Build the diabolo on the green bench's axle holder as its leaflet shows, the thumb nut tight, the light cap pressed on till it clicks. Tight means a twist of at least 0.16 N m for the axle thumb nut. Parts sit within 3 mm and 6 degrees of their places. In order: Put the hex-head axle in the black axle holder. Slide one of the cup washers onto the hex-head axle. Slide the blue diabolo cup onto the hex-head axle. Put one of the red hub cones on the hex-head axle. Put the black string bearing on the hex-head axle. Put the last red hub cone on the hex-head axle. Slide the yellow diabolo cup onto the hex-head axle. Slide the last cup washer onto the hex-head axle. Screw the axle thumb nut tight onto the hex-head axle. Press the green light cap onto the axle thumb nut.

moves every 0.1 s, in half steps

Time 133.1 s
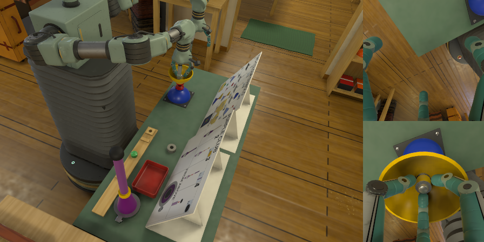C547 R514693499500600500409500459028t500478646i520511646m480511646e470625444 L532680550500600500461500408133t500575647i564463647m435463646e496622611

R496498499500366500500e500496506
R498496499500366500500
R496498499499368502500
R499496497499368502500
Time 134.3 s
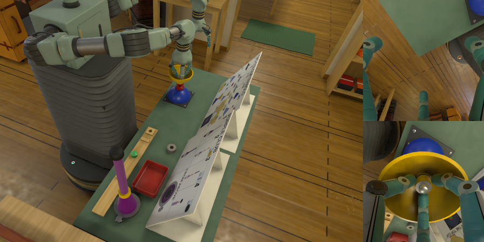C547 R514693499500600500594500466028t500478646i520511646m480511646e469619446 L532680550500600500461500408133t500575647i564463647m435463646e496622610

R496496499500454500500
hold
R498498499t500504500i497498500m503499500
Ri496498500m504498500
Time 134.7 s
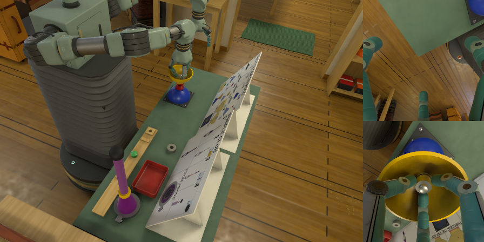C547 R514693499500600500597500478026t500480646i519510646m481510646e469619446 L532680550500600500461500408133t500575647i564463647m435463646e496622610

Rt500504500
Rt500499500i496498500m504498500
Rt500502499i498499499m502499499
Rt500507497i492495496m508495496
R496498499t500513494i486492492m514492492
Rt500513494i485491491m516491491
Rt500508497i490494495m510494495
hold
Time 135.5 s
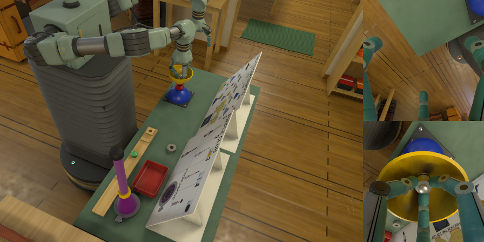C547 R514693499500600500597500478020t500482646i515509646m484509646e469619446 L532680550500600500461500408133t500575647i564463647m435463646e496622610

hold
R496498499500514500500
R496498499500534500500
R496498499500570500500
R496498499500600500500e504514501
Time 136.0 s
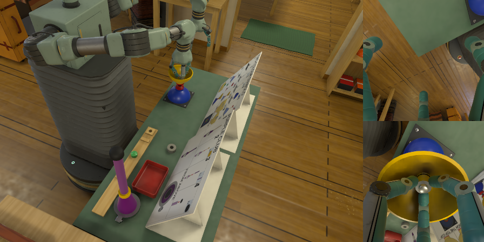C547 R514693499500600500592500460020t500482646i516509646m484509646e469619446 L532680550500600500461500408133t500575647i564463647m435463646e496622610

R498498499500620500500
R498498499501626498500
R498498499501628498500t500509496i489494495m510492495
R496498499499628497500t500510495i488493493m512491493
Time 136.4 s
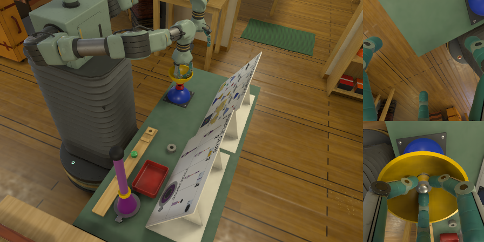C547 R514693499500600500542500409020t500482646i516509646m484509646e470621445 L532680550500600500461500408133t500575647i564463647m435463646e496622610

R496498499500628500500t500512494i486492492m513490492
R496498499500630500500i485492492m514490492e504522499
R496498499500630500500
R496498499500630500500
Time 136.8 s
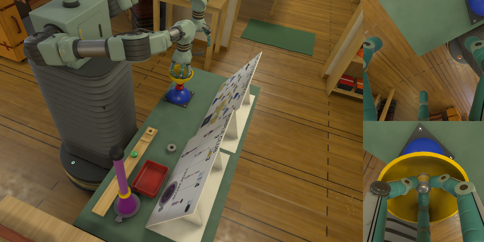C547 R514693499500600500467500406019t500483646i515509646m484509646e470623445 L532680550500600500461500408133t500575647i564463647m435463646e496622610

R496498499500628500500
R498496499498628499500
R498496499498628499500
R498496499499630497500
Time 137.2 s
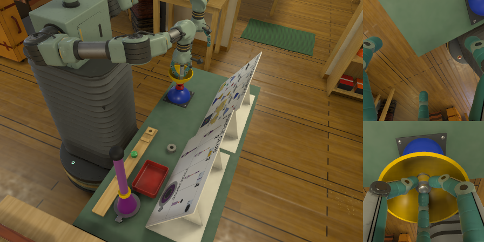C547 R514693499499600500411499455019t500483646i515509646m484509646e470625444 L532680550500600500461500408133t500575647i564463647m435463646e496622611

R496498499501630498500
R496498499501630498500
R496496499500628500500t500510496i488493494m511491494
R496496499500628500500t500508497i489495495m507491496
